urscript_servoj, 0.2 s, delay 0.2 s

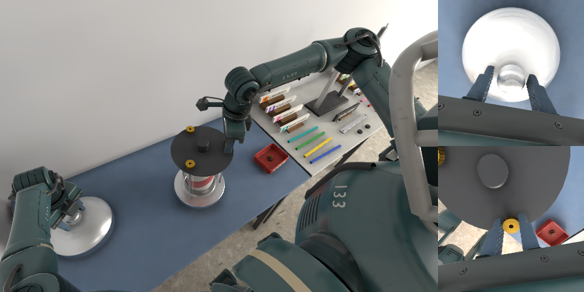R joints 109 11 -103 96 -73 79 -158, 409 23 283, 1 0 -100, 86 -51 0, 25. L joints 71 55 -86 58 -93 73 -137, 522 478 90, 0 0 -100, 65 -76 0, 53. Torso joints 412. Base. Camera 122 315 766, 47 -43 -77, -56 -82 11
servoj([1.8964, 0.1865, -1.7993, 1.6691, -1.2699, 1.3790, -2.7570]) # right
rq_move(197) # right
servoj([1.2317, 0.9597, -1.5085, 1.0070, -1.6235, 1.2814, -2.3862]) # left
rq_move(132) # left
set_torso([0.412])
set_base([0.000, 0.000, 0.0000])

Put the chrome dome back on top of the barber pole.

servoj([1.9553, 0.1644, -1.8734, 1.6641, -1.2113, 1.3191, -1.9726]) # right
rq_move(211) # right
servoj([1.2281, 0.9572, -1.5081, 1.0023, -1.6232, 1.2776, -2.3881]) # left
rq_move(189) # left
